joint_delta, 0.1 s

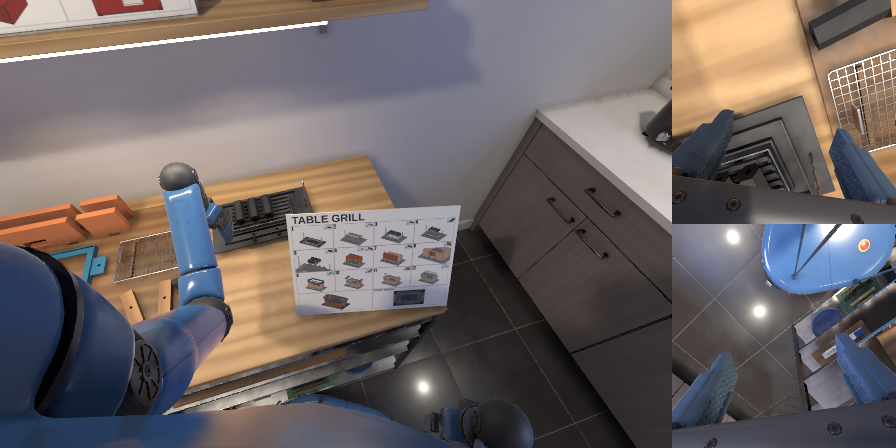R joints -1 -44 143 0 -99 1, 174 -214 930, 0 0 -100, 0 100 0, 94. L joints 32 22 93 0 -114 -33, 481 470 978, 1 0 -100, 1 100 0, 92. Torso joints 763. Base. Camera 101 17 1679, 57 14 -81, 24 -97 0

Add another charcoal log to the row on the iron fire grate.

R500500500500501500500 L563455551501499602500 B500500500
